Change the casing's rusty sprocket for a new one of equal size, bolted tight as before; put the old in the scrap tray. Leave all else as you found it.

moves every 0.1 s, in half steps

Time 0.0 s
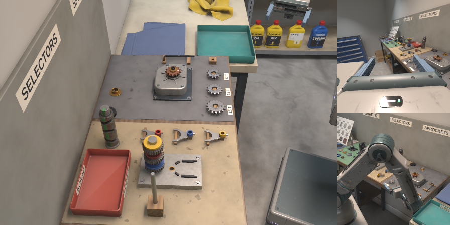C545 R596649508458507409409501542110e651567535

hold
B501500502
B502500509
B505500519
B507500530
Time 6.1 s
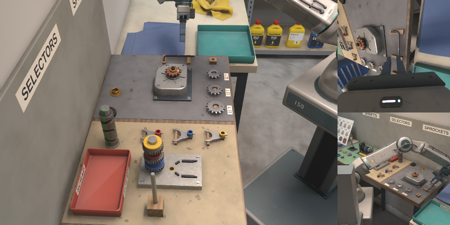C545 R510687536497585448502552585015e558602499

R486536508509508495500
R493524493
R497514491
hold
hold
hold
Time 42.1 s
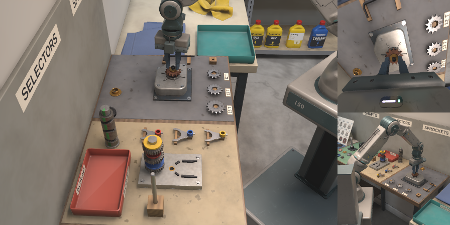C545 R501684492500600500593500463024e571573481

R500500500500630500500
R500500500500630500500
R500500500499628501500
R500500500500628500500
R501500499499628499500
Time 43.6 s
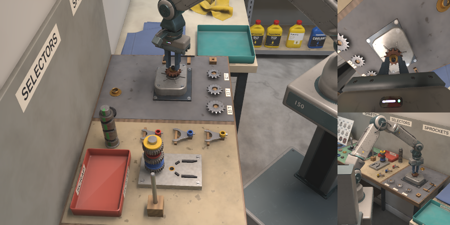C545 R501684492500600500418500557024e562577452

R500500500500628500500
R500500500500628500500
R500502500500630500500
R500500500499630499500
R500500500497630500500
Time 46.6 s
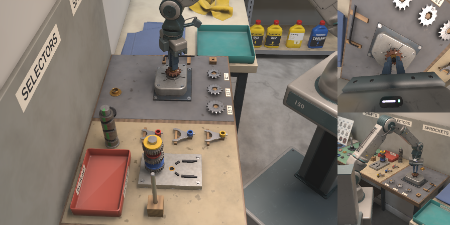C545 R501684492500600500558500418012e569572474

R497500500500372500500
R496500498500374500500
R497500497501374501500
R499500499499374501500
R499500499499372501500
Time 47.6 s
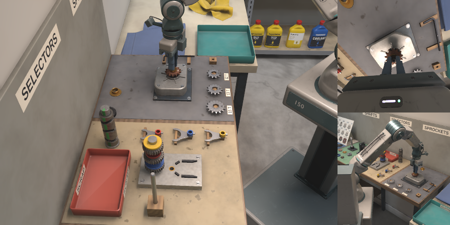C545 R501684492500600500532500595012e574576494

R500500500500446500500
hold
hold
hold
R501500499500500500527
hold
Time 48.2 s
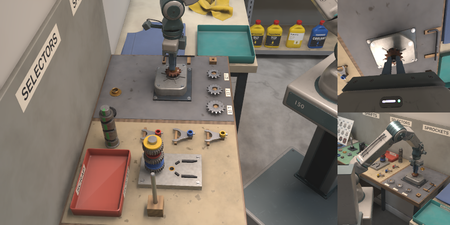C545 R501684492500600500519500598013e574577496

hold
hold
hold
R500504500
R501508501
R501512501
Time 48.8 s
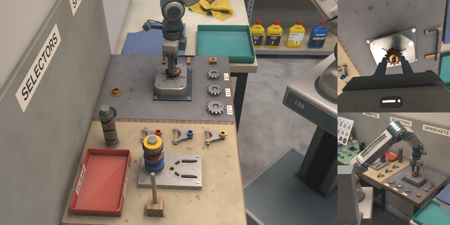C545 R501685492500600500519500598039e574578497

R501512501
R501508499
hold
R500500500
R500500500500500500461
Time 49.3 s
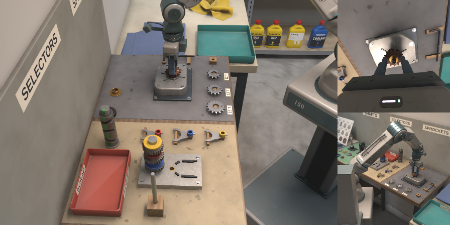C545 R501686492500600500519500598039e574578497

hold
hold
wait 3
R500496500
R501490501
R507482507500502500500
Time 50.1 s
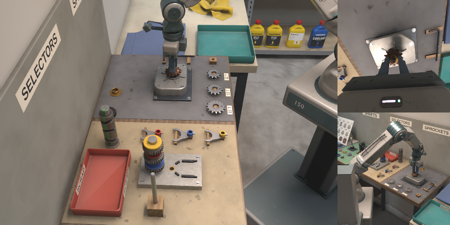C545 R501685492500600500519500598025e574578497

R516478515500504500500
R537484531500506500500
R555492547500508500500
R576504566500512500500e556476530
R588512577500514500500
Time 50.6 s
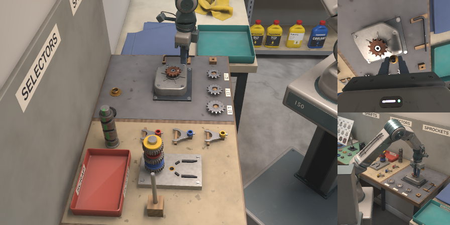C545 R511683501500600500525500597025e583572500

R593518582499514499500e566486545
R592518581499514499500e565490546
R589522578500514500500e565498549
R583522571500512500500e561500545
R565528555500510500500e541506535
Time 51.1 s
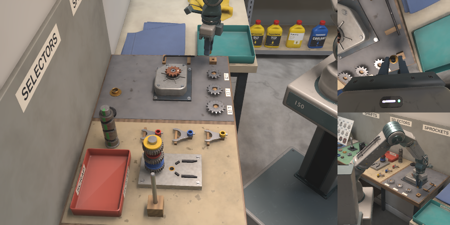C545 R536688522500600500537501593025e599570511

R543530537501506499500e519508523
R521526519501504499500e502510511
R508518506
hold
R499504499
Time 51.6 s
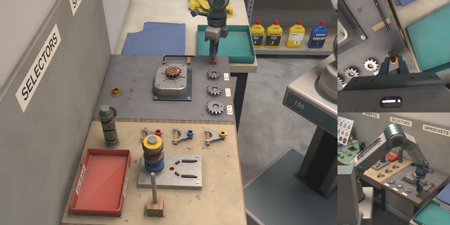C545 R540693525500600500539500592025e601572514

hold
R500500500
hold
R500502500
R501506499
R503510500
R504514499
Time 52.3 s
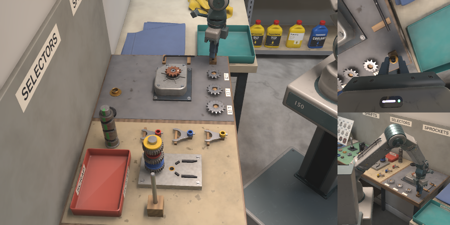C545 R540694525500600500539500592025e601573515

R503516500
R501516499
R500514500
R500512500
R500510500
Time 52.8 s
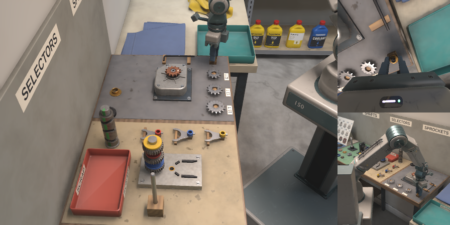C545 R541698525500600500539500592025e599574516

hold
hold
R500502500500500500512
hold
hold
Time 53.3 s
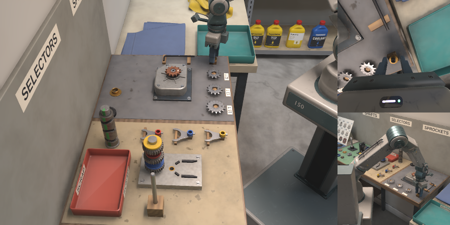C545 R541699525500600500539500592037e599575516

hold
R499498499
R499492499
R497484497500498503536
R492472491501494507500
R481466480501490516500e527480494
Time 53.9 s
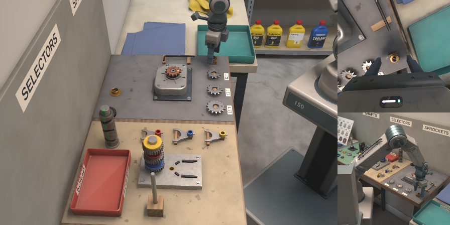C545 R540696524498600500538500593073e600573515

R462462462502482526500e537482501
R449466449503474535500e538488506
R438466440506468544500e528484495
R433468434505466547500e517484489
R433466431504464548500e502482479
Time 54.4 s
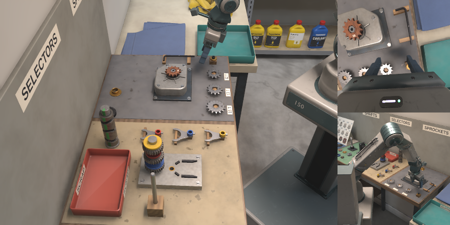C545 R527688512468595500515505599073e607569514

R433468431504464548500e480472453
R434470430503464547500e449460413
R437472430503466544500e431466397
R443480441503474535500e436484420
R449492463503484527500e445502453
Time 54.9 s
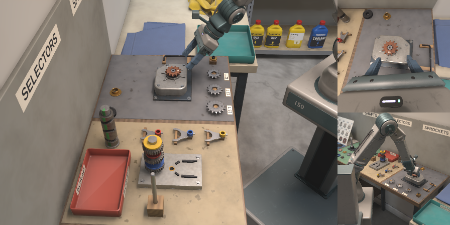C545 R511681495436576489485502599073e596562496

R462506480501490516500e457510474
R478510491501496507500
R492508497
hold
hold
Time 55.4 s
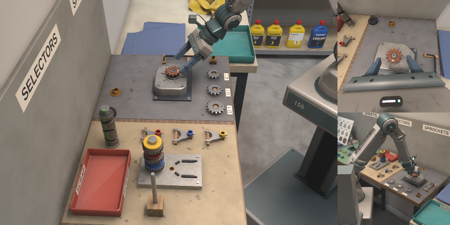C545 R506682492432572487481500598073e589564492

hold
R493506498
R486514497e478510494
R477524496e464516487
R473528495e455520482
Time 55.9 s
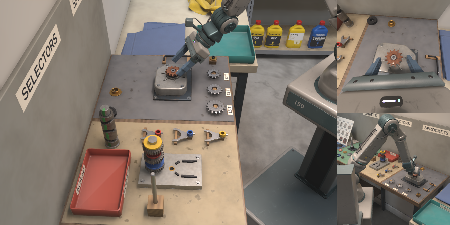C545 R503686492432572487481500598073e586566491

R475526493e460520483
R482520495e471516486
R490510498e485510492
Re494504497
hold
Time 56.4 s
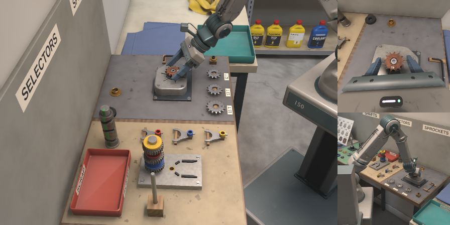C545 R499689491432572487481500598073e579569489

R500500500500500500460
R500500500500500500460
R500500500500500500460
R500500500500500500490
R500500500500500500490
R500500500500500500490
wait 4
R500496500
R500488500e503492486
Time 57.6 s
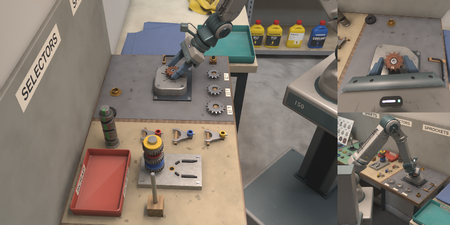C545 R499689491432572487481500598057e579569489

R499476496e508484476
R496462487e517476471
R488446470501502499500e528468468
R482432454504504496500
R474420434506504495500
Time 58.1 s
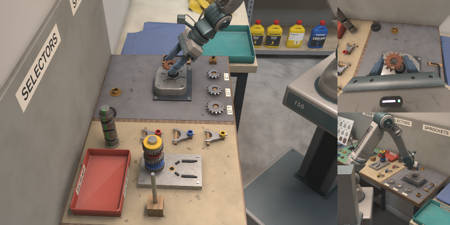C545 R497677485433573489483498598057e584562481

R467416421506504495500
R463416414506504495500
R463420411506506495500
R462422410506506495500e518494513
R462428407504504493500e501500504
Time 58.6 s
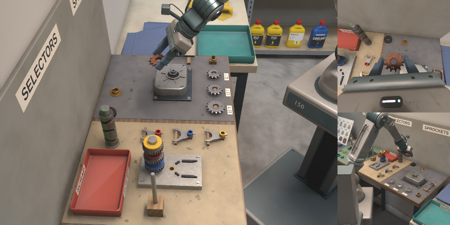C545 R487656463436577496487494599057e593557477

R459436401504502493500e483506488
R457446395503502494500
R456460391502502493500
R456476388503502492500
R454494387502500490500
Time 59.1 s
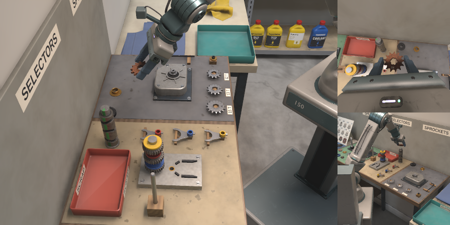C545 R477646440441581500488492599057e584560472

R454510387500500492500
R456528388499500493500
R456542391499498493500
R458556394497496491500
R459564401496496493500
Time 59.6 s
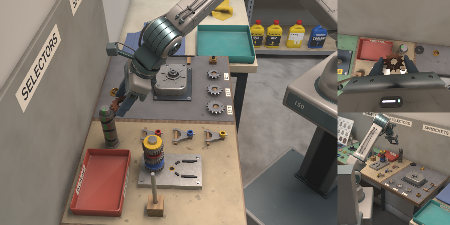C545 R464656409449586498486494599057e565574459

R462572404496496493500
R464576405496494493500
R463582408496494493500
R463584414495494494500
R469584423496496496500
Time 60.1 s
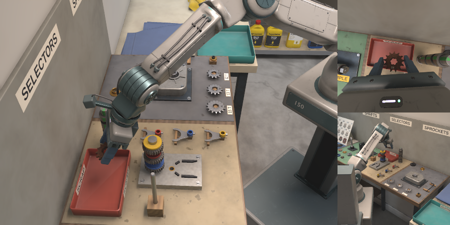C545 R455676386455589493481498598057e550597443

R474582434496496496500
R482572454
R488560473499498499500
R496540490
R499524496
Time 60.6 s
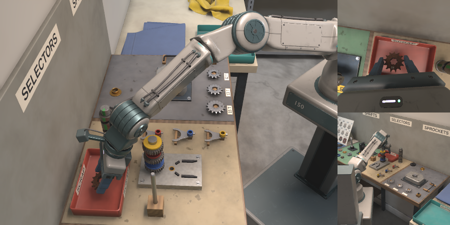C545 R452691378457590491480500598057e545614433

R500510500
hold
hold
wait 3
R499498501
hold
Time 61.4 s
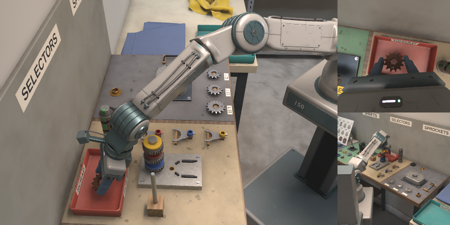C545 R452692378457590491480500598057e545615433

hold
hold
R499506501
R499514501
R497526503
R496532501e493526501
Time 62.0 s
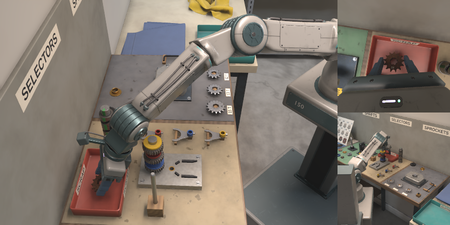C545 R451695378457590491480500598057e544616433

R494532503
R496526501
R499518501
R500510500
hold
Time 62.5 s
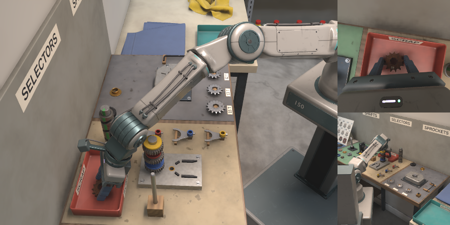C545 R450701378457590491480500598057e543621433

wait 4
R501502499
hold
hold
R500502500500500500512
hold
hold
hold
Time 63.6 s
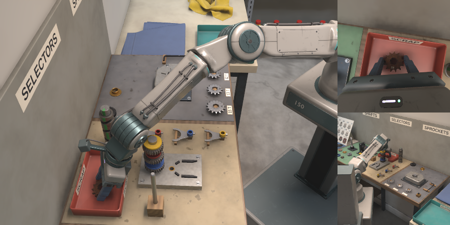C545 R450701378456589491480500598057e543621433

hold
hold
R503494500
R503486500
R504470502
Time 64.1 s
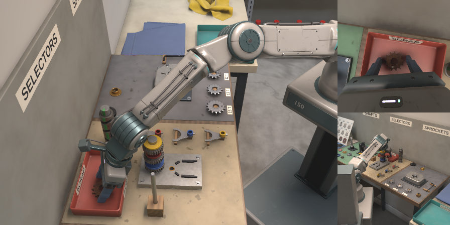C545 R450700378456590491480500598069e543620433

R506450503
R512430507500504500503
R522420518501508501500
R536414535503514503500
R549412553504522504500
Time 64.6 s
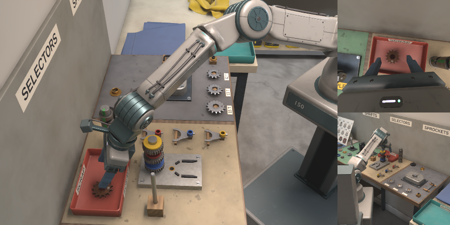C545 R455684382455589494485499599072e547605437

R559412566504528507500
R566416570505532509500e563386529
R568420576505534509500
R571424579507534507500
R572428580505536509500
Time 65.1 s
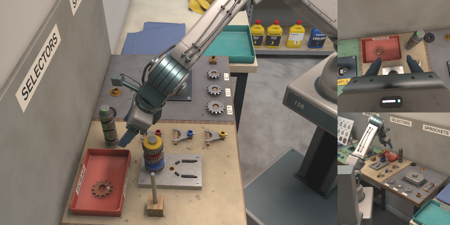C545 R469665398449586508509495600072e563577444

R578436583505538509500
R581448586507540510500
R585460591508540509500
R586476592508542509500
R589494595507542510500e561460509
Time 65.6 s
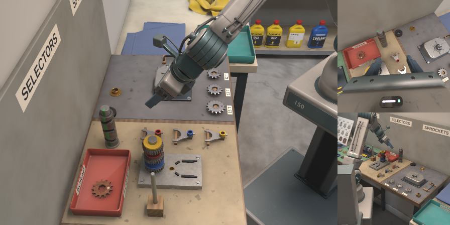C545 R489651419448580530541493591072e584559446

R587514594507542510500
R586530592507542510500
R583544586507540510500
R582558582507538510500
R578568580507536507500
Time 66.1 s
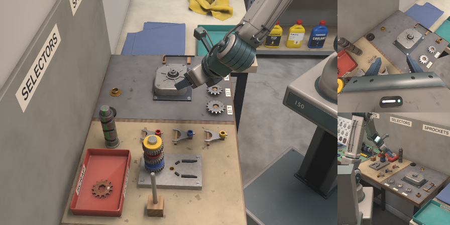C545 R511657441455573551570494571072e592554446

R574576576507536507500
R571580573505534509500
R571584570505532509500e452530493
R568584570505532509500e444538495
R563586567504530507500e434546494
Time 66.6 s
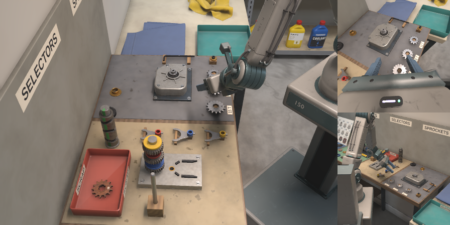C545 R530676460467567566588497547072e583560444

R552580561503526506500
R538570555504520504500
R521552543503512503500
R506532527
R500514514
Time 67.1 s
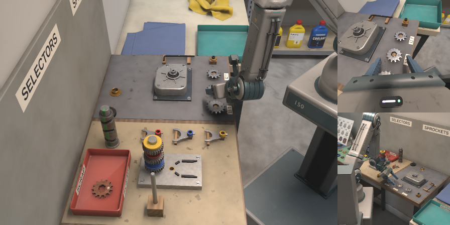C545 R540693474476564573595500531072e570570443

hold
R499500501
hold
hold
hold
R498506507
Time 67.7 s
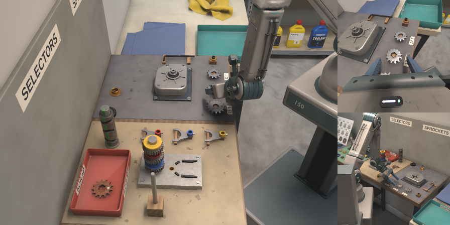C545 R540694475476564573595500531072e569571444

R495512515
R491522525500502500500
R489526532
R489524529
R494518522
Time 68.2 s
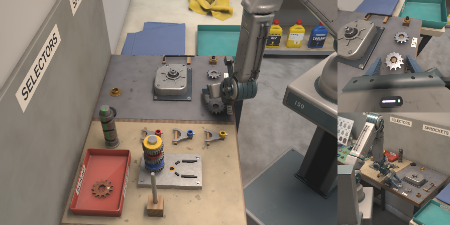C545 R537700481477564573595500531072e565575446

hold
hold
R500500500
R500500500500500500460
R500500500500500500460
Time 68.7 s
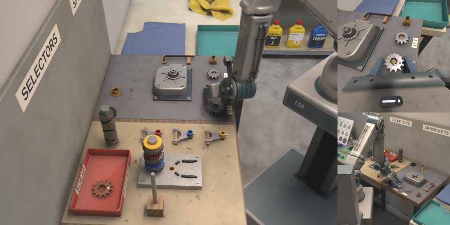C545 R537700482477564573595500531058e564576446

R500500500500500500460
R500500500500500500490
R500500500500500500490
R500500500500500500490
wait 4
R500496500
R499488501
R491472503
R479458506
R454444513
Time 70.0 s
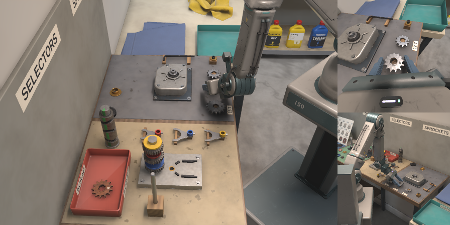C545 R535696483477564573595500531058e567572447

R431438520
R411438528
R398444532e507492531
R391458533
R394476533
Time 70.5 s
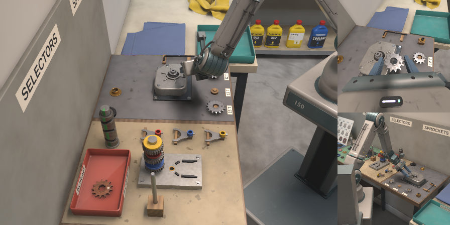C545 R516683489477564573595500530058e571568454

R414496525
R440510518
R469516510
R487514504
hold
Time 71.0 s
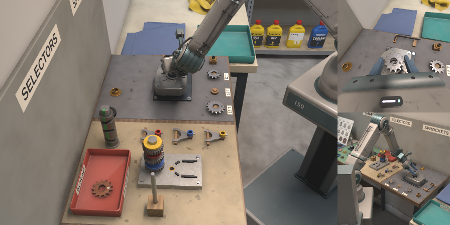C545 R500684494477564573595500530058e565574456

hold
hold
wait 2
R501504499
R503510500
R503514500
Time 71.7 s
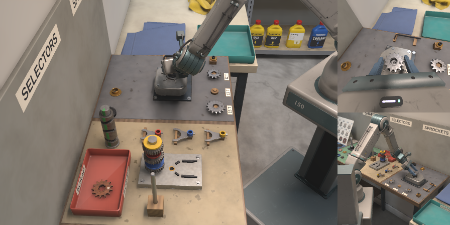C545 R500685494477564573595500530058e564575455

R501514501
R500514500501500499500
R500516500
R500514500
R500508500
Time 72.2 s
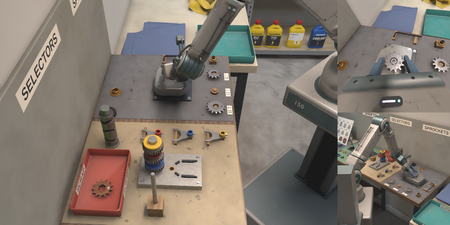C545 R500689494477564573595499530058e562577455

R500504500
hold
hold
R501502499500500500513
hold
hold
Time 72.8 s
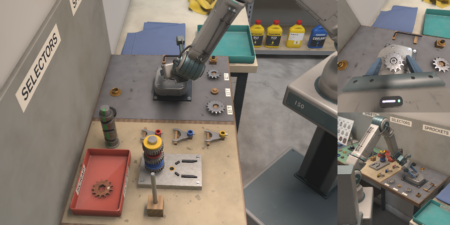C545 R500689494477564574595500530071e562578455

hold
R500496497
R502490493
R506480486499500499500
R515466481496498498500
R526456490489494494469
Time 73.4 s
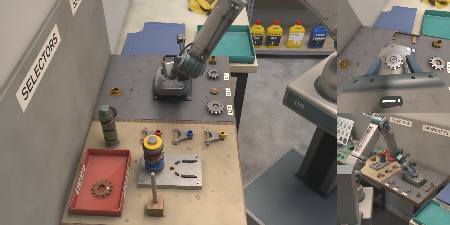C545 R501686492477564573595499530071e565574454

R541452511481490488500
R554458540471486483500
R566468562463482478500
R571482573457478474500e589450592
R572494577456478476500e580468600
